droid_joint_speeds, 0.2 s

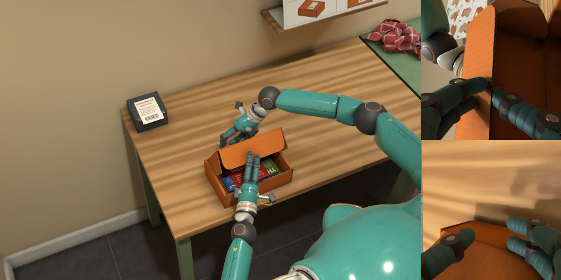R joints 87 30 -71 55 100 -55 127, 639 10 92, 20 50 -85, 3 -87 -50, 31, tips 0 -25 145, 12 24 147, -12 24 147. L joints 20 22 -32 109 -47 -5 63, 505 6 154, 77 -60 19, 22 -3 -98, 6, tips 0 6 145, 12 -12 146, -12 -22 149. Torso joints 473. Base. Camera -251 552 1364, 57 -30 -77, -49 -87 -2

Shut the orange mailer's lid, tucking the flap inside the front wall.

[0.04, -0.05, 0.05, -0.17, 0.05, -0.08, -0.11, 0.76, 0.000, 0.000, 0.000, 0.000, 0.000, 0.000, 0.000, 0.000, 0.000, -0.01, 0.02, -0.02, 0.04, 0.01, -0.04, -0.01, 1.00, 0.000, 0.000, 0.000, 0.000, 0.000, 0.000, 0.000, 0.000, 0.000, 0.000, 0.000, 0.000, 0.00]
